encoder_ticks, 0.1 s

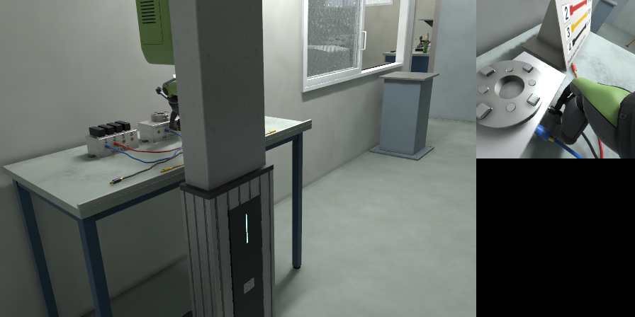R joints 30 20 54 -71 83, 584 -388 894, 18 31 -93, 8 -95 -30, 4, tips 14 34 106, 18 59 108, 7 45 63, -10 44 55. Torso joints 875. Base. Camera -802 718 1343, 64 -70 -32, -75 -66 -4
2388,2274,2658,1243,2989,4,14,34,106,18,59,108,7,45,63,-10,44,55,875,0,0,2048

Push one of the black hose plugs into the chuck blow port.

2391,2274,2651,1246,2987,9,15,29,105,18,64,107,7,44,64,-10,43,56,874,0,0,2048
